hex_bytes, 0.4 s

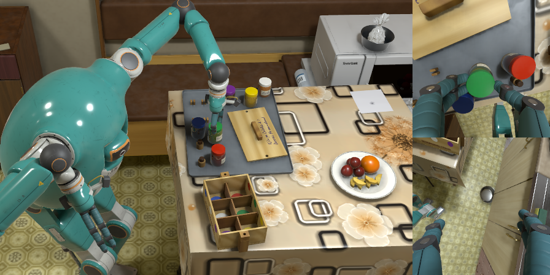R -228 1158 858, 37 92 -14, 36 -28 -89, 126, tips 0 -75 146, 12 74 147, -12 74 147. L 82 1387 1497, 0 100 -4, -18 -3 -98, 42, tips 0 30 145, 12 -29 146, -12 -29 147. Base. Camera 2241, 2 70 72, 100 -3 0

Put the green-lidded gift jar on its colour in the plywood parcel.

80080080080080080000080080080080080080080080080083187B5B97FE7FD7C6C85800800800800800800800800800800800800
